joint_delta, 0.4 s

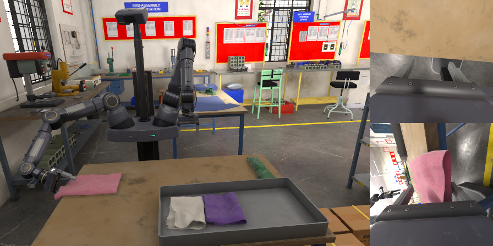R joints 61 82 43 51 -5 79 -34, 505 -339 1, 13 90 -41, -6 -40 -91, 95. L joints -18 14 -31 130 -22 35 6, 320 271 168, 0 0 -100, 0 -100 0, 90. Torso joints 578. Base. Camera 1582 149 665, -95 8 -32, 9 100 -3

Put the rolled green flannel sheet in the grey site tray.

R503487502497504516504500 B500500500
